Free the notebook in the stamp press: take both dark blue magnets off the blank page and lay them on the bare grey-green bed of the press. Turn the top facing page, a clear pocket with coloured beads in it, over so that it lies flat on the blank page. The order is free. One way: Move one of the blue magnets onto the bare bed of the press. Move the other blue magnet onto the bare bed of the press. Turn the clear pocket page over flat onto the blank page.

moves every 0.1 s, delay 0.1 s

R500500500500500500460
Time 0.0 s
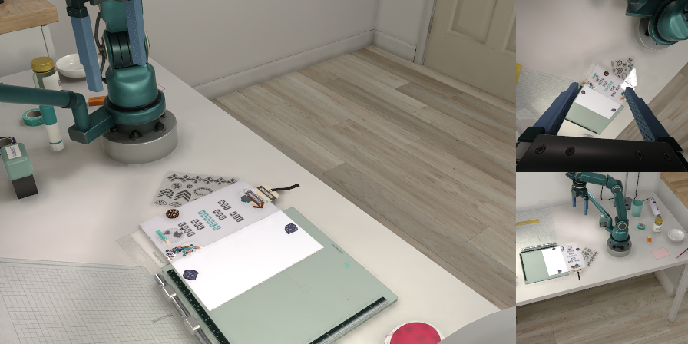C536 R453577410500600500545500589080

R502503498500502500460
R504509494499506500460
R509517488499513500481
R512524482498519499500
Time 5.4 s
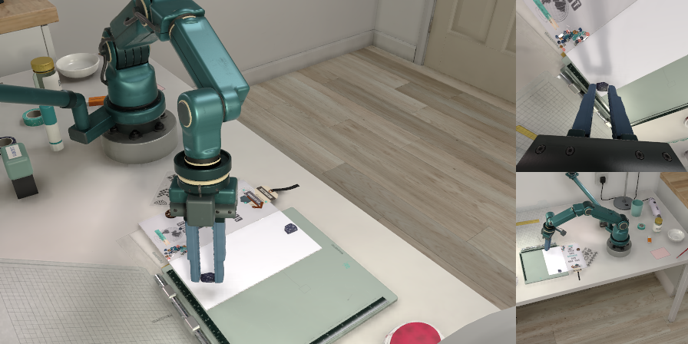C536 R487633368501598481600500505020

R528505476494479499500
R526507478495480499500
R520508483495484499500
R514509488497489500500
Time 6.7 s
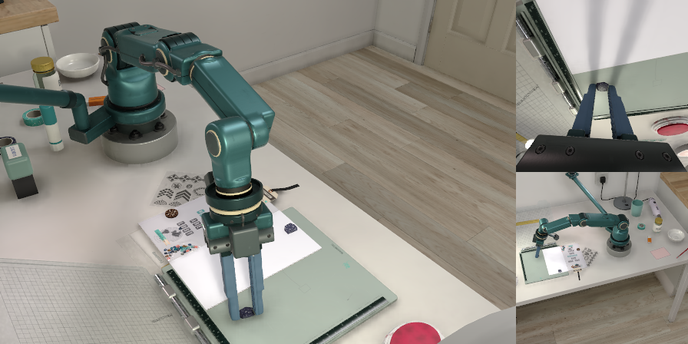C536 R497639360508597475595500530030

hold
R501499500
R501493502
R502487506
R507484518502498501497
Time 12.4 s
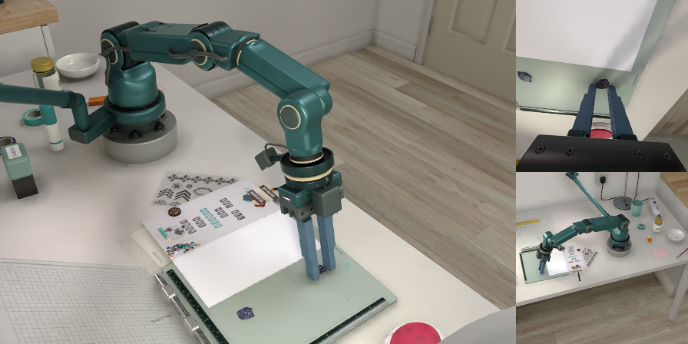C536 R523639378516596479579500561030

hold
hold
R500496501500499501493
R499490503
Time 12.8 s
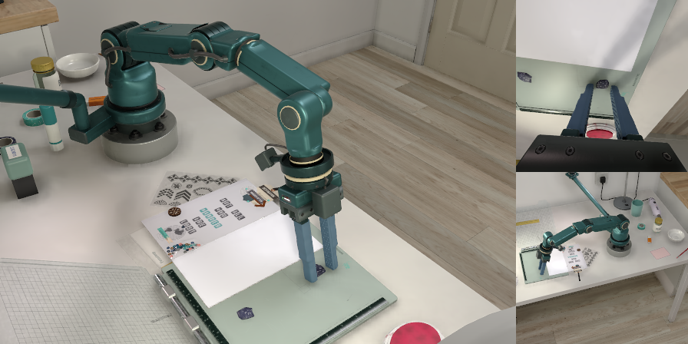C536 R523638378516597479579500561022

R498485509501494501500
R495486519501487503500
R494489528502481504500
R493492533502477505500
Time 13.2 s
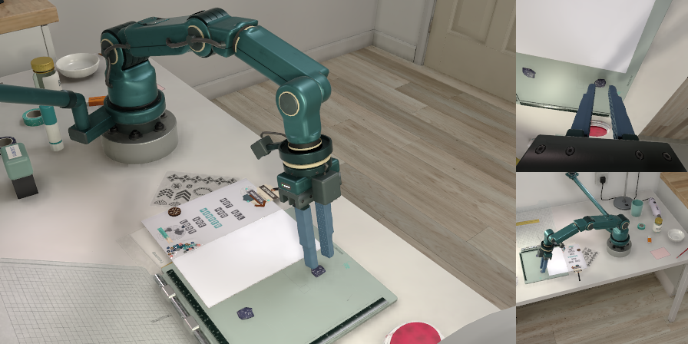C536 R522634383516597482571502570022

R493493534502476505500
R492494534502476505500
R492494535502476505500
R492495536502476506500
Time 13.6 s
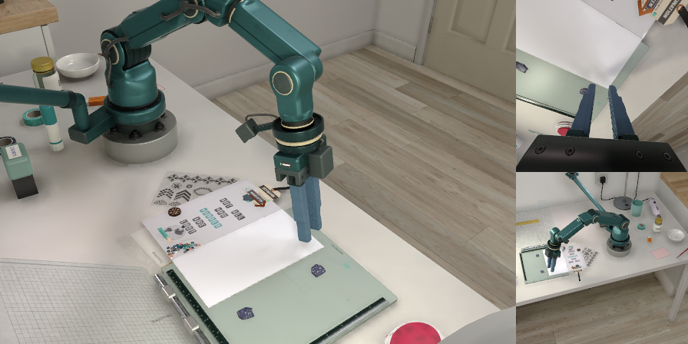C536 R519631396514598489546504589022

R493496536502476506500
R493497535502476506500
R493498534502476505500
R493499533502476505500
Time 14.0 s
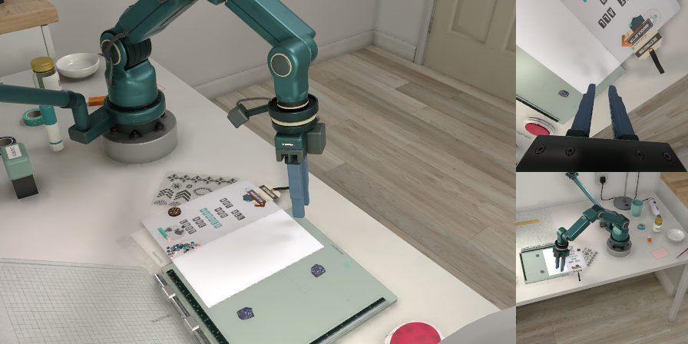C536 R516630408510599494518505598022

R493500533502476505500
R493500533502476506500
R492501534502476506500
R492501534503477506500
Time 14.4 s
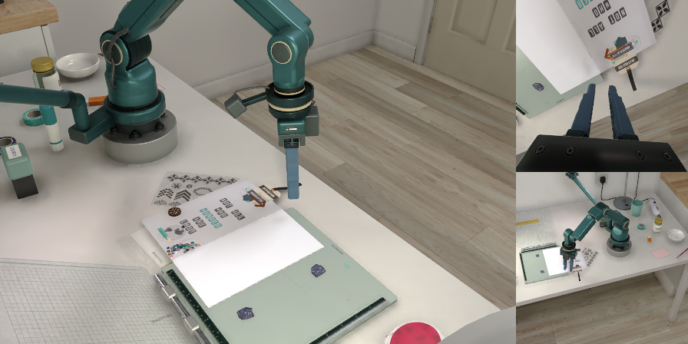C536 R513631419504600497490503599022

R493501532503478505500
R495501527502482504500
R496501519501487503500
hold
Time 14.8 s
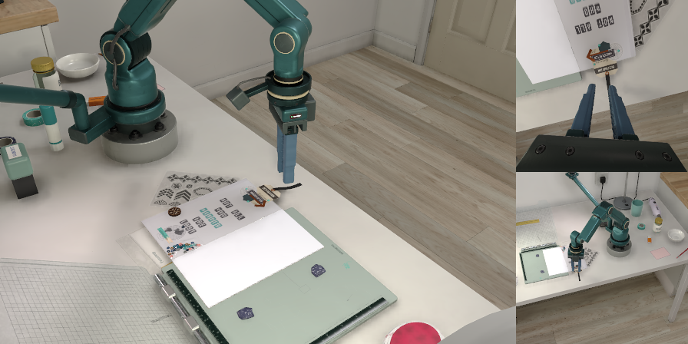C536 R511631427500600499471501596022

R499500504501497500500
hold
hold
R500500500500500500500
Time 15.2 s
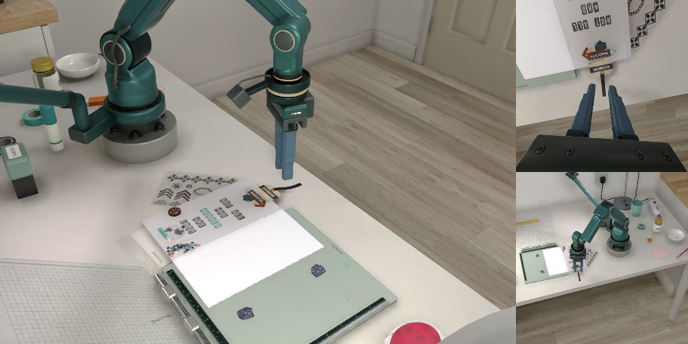C536 R511631428500600500469500595022

R500501500
R501507501
R503513502500501500500
R504520502
R503523502
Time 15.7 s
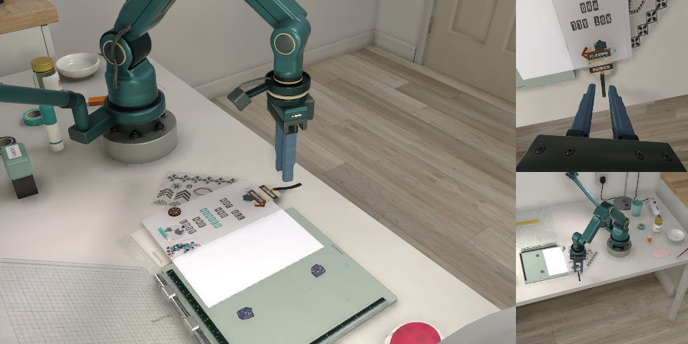C536 R512634429500600500469500595022

R502522501
R501516500
R501509500
hold
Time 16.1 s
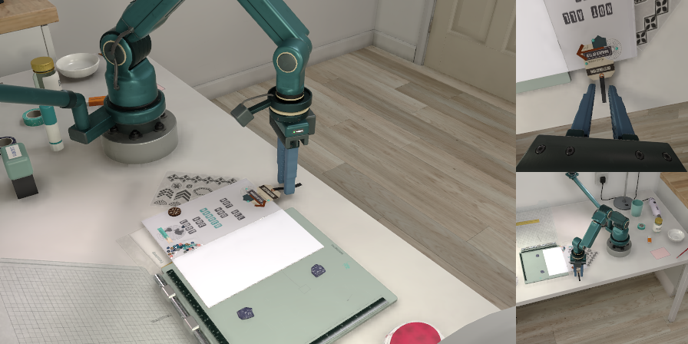C536 R512640429500600500469500595022

hold
R500500500500501500478
hold
hold
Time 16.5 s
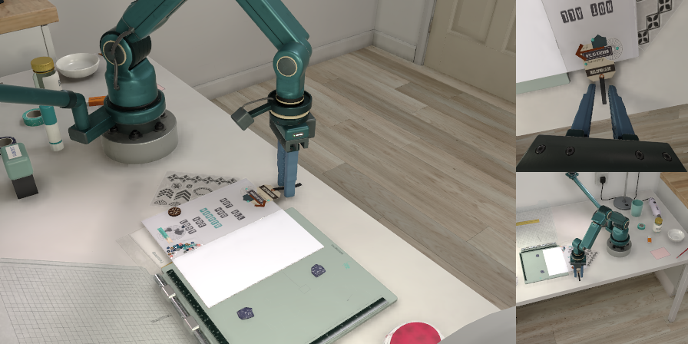C536 R512641429500600500470500595004

hold
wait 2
R499496500
R499492499
R498488498
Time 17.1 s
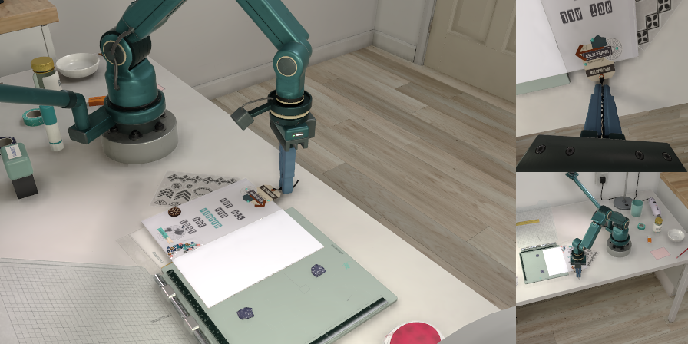C536 R512640429500600500470500595001

R498485496
R499483495
R502481493
R505481490
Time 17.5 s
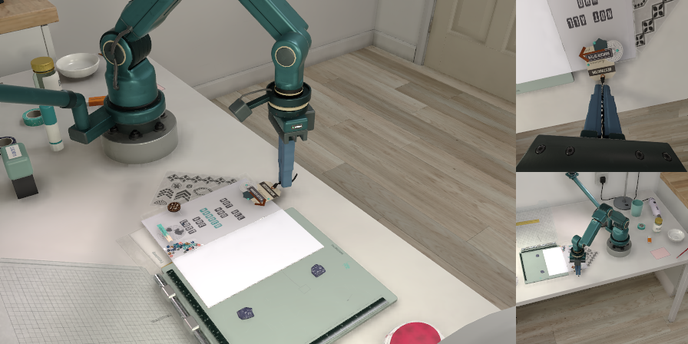C536 R512635428500600500470500595001

R508482487
R511485484
R512489482
R513493481
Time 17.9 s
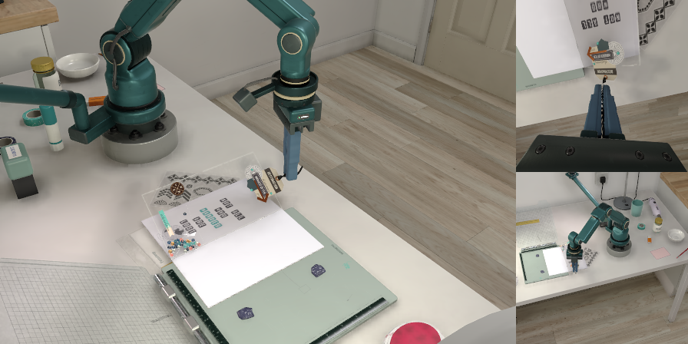C536 R515629423500600500470500595001

R513497480
R513501480
R513505480
R513509482
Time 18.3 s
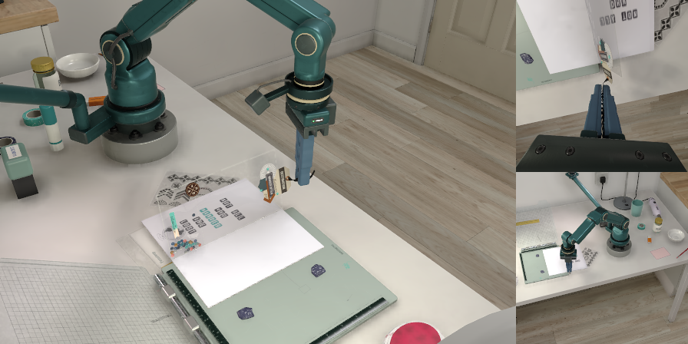C536 R519628417500600500470500595001

R512513483
R510515486
R508516488
R506516491
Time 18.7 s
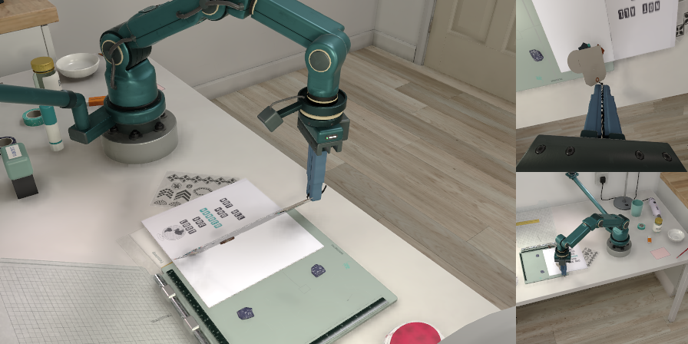C536 R523632412500600500470500595001

R504515493
R503514496
R502512497
hold
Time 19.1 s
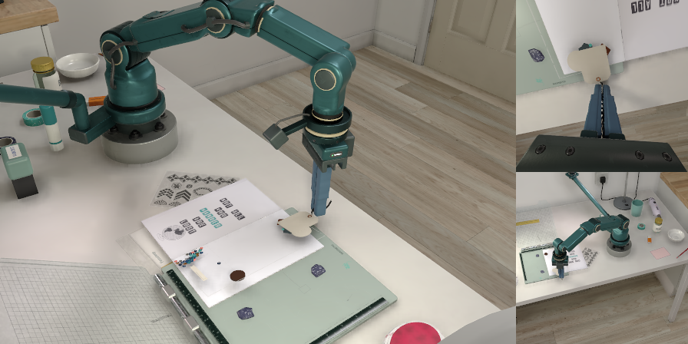C536 R525638409500600500470500595001

R501504499
hold
hold
hold
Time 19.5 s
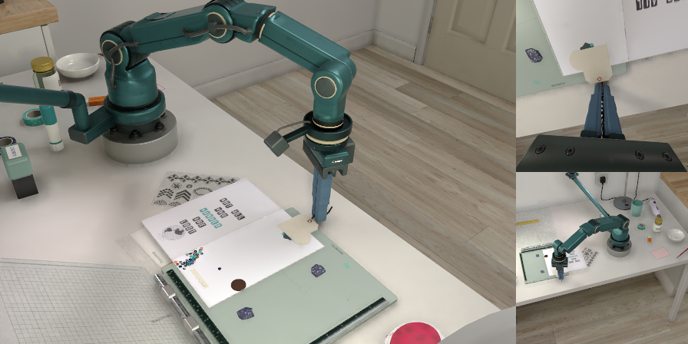C536 R525639409500600500470500595001

R500500500500499500514
hold
hold
hold
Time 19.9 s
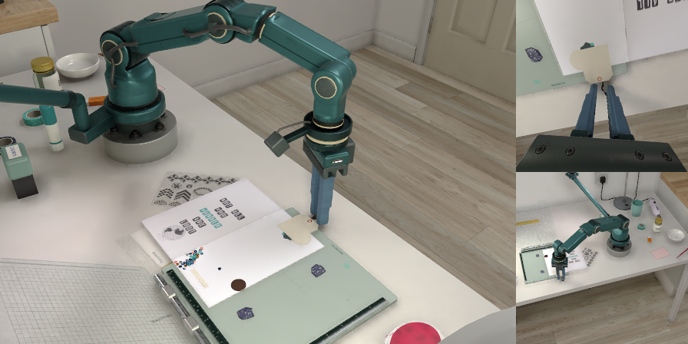C536 R525639409500600500469500595015

R500499500
R500494500
R500487501500501500525
R498478501
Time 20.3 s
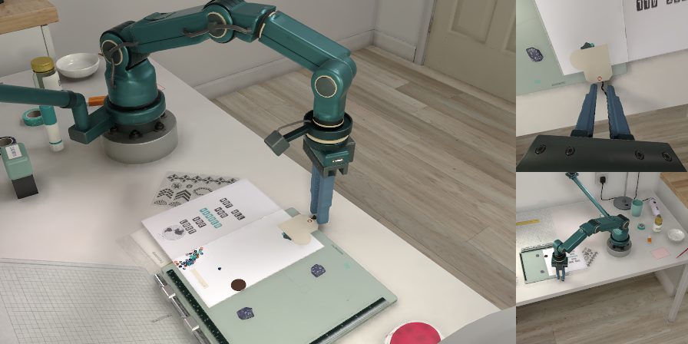C536 R525637409500600500470500595040

R497471502
R494465504
R493462506
R493467506
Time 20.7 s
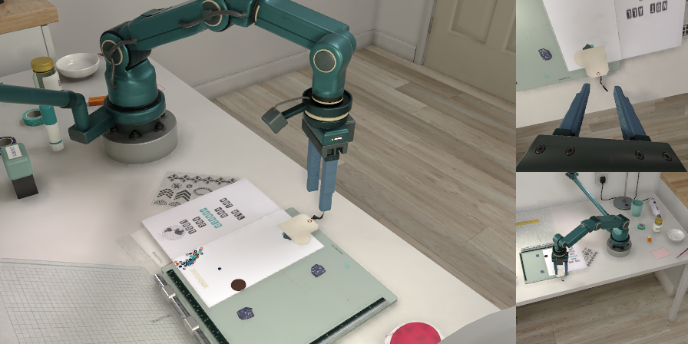C536 R524627410500600500470500595040

R494474504
R496485502
hold
hold
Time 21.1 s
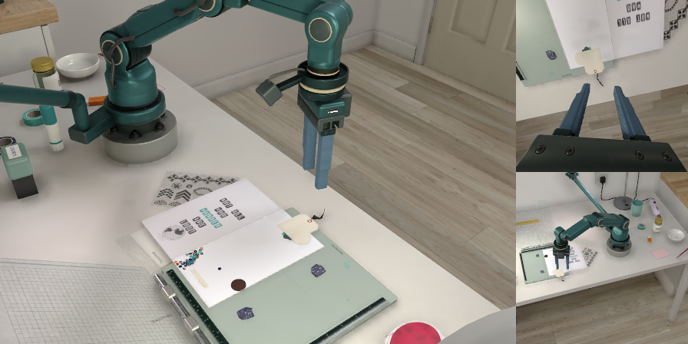C536 R522620411500600500470500595040

hold
hold
hold
hold
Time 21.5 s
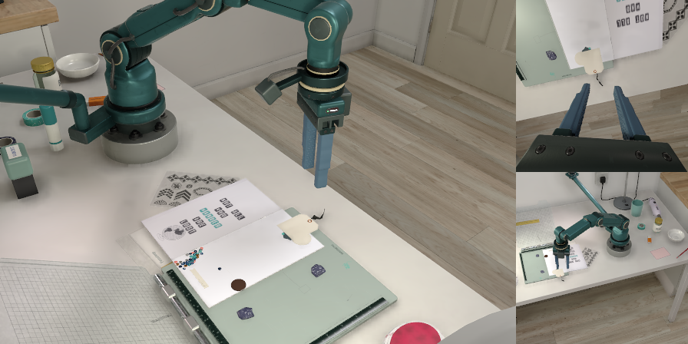C536 R522620411500600500470500595040

hold
hold
hold
hold
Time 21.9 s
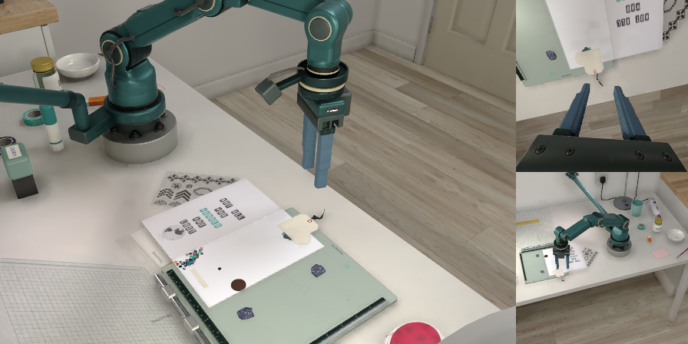C536 R522620411500600500470500595040

done
